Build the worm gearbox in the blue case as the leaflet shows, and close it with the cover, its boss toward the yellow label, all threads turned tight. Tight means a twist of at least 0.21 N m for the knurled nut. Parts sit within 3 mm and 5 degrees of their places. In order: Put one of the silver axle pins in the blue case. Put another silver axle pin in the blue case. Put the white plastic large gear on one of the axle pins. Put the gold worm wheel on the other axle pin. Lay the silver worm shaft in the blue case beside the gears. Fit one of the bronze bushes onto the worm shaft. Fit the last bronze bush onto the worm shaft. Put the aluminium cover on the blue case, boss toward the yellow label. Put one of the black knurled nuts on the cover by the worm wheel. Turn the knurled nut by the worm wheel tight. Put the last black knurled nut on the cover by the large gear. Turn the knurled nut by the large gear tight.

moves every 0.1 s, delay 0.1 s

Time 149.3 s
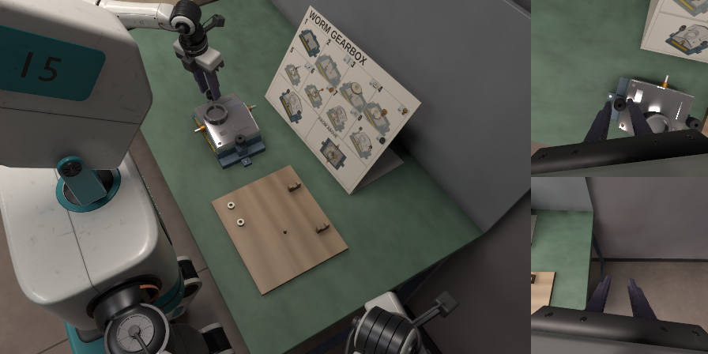C557 R560695289543589516535500406040e492658219 L454716462506600506579499439038e374652465

L500500499495493504500
L500500500498476502500
L500500500500457500500
L500500500500448500500e499496499
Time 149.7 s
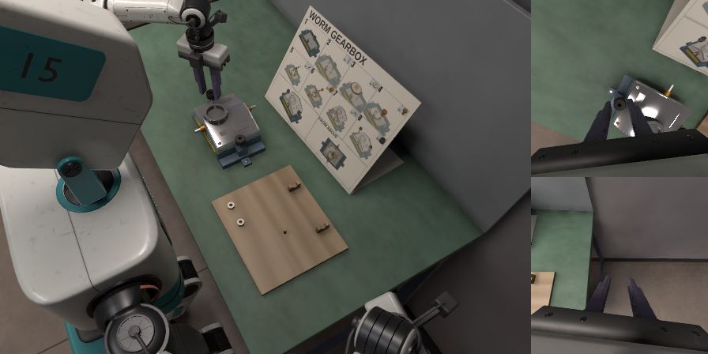C557 R560695289543589516535500406040e492659219 L454716462500600500593500464038e379650465

L500500500500446500500
L501499500500446500500
L500500500500446500500
L499500500500446500500
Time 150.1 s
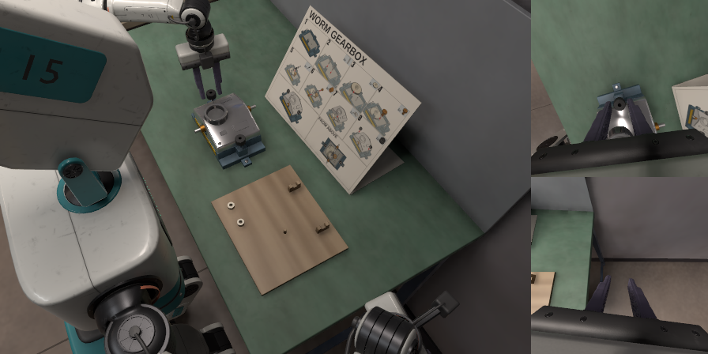C557 R560695289543589516535500406040e492659219 L454716462500600500590500544038e379649465

L499500500500450500463
L500500500500468500500
L501500500500487500500
hold
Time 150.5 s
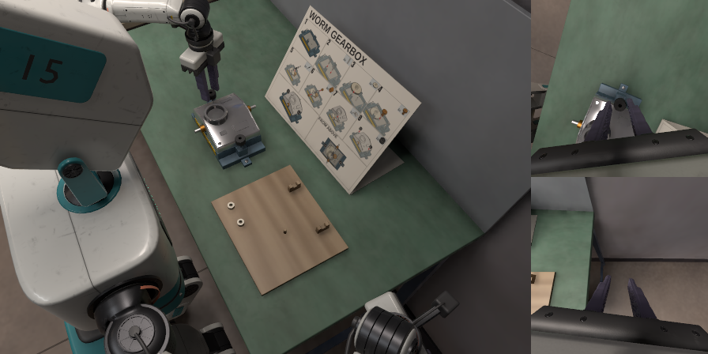C557 R560695289543589516535500406040e492659219 L454716462501600500549499587028e379650465

L500500499
L500500499500500500500
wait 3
L500500499500522500500e500498500
L500500499500545500500
